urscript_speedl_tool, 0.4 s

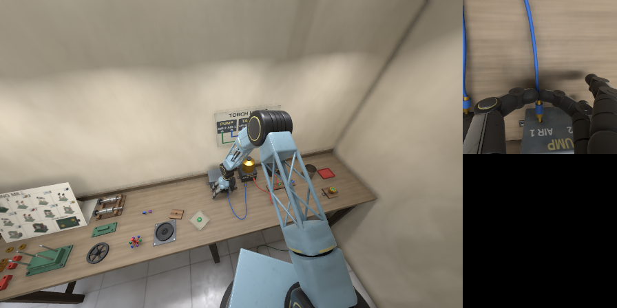R -39 982 598, -8 100 1, -98 -7 -18, 0, tips 0 -15 159, 30 95 176, 0 7 162, -30 94 177. Base. Head 15 45. Camera 1814, 0 71 71, 100 0 0

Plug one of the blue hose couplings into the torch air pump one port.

speedl(in_tool([-0.014, 0.004, -0.010, 0.00, 0.00, -0.02]), a=5)
rq_move(255)
set_thumb([0.000, 0.000, 0.000])
set_index([0.000, 0.000, 0.000])
set_middle([0.000, 0.000, 0.000])
set_ring([0.000, 0.000, 0.000])
set_base([0.000, 0.000, 0.000])
set_head([0.00, 0.00])
